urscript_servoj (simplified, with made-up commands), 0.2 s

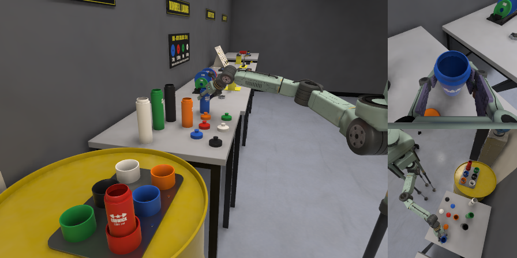R joints 57 94 -84 65 60 -55 -139, 983 -350 94, 72 -33 -61, -42 -91 0, 54. Torso joints 617. Base. Camera 342 811 452, 48 -79 -39, -85 -52 0
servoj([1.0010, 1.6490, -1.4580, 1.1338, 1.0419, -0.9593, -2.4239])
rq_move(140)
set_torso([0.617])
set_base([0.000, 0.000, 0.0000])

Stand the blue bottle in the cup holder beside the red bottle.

servoj([1.0473, 1.6839, -1.4174, 1.2037, 1.0828, -1.0010, -2.4493])
rq_move(170)
